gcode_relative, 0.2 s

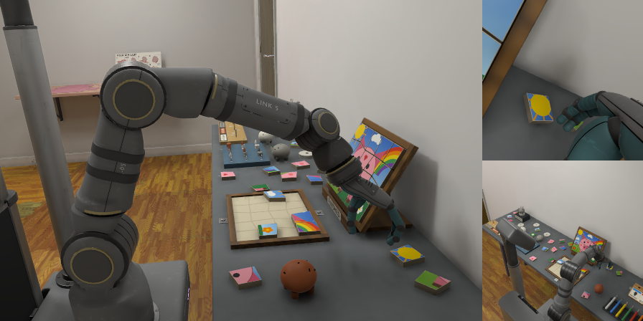R 531 23 58, -1 1 -100, 83 -56 -1, 54, tips 13 6 104, 20 73 105, 6 73 106. Base. Camera 262 -549 420, 6 94 -33, 100 -8 -5

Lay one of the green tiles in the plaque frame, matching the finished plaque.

G91 G1 X27.4 Y-33.9 Z-0.2 A0.0 B0.0 C-10.0 S54.4
